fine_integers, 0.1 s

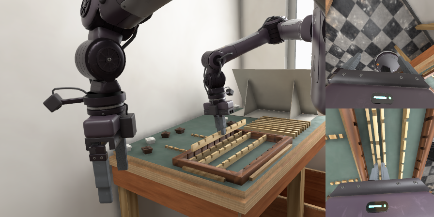R 428 -317 105, -10 4 -99, -93 34 11, 7. L 477 373 237, -1 0 -100, 30 -95 0, 110. Base. Camera 202 769 462, 39 -89 -22, -92 -38 -8
42783,-31745,10524,17608,-25211,-1413,708,47658,37307,23652,-31017,-4835,80,11000,0,0,0

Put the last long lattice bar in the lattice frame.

38105,-30013,10283,17486,-25036,-1813,0,47630,37302,23645,-31011,-4839,72,11000,2,-3,-1
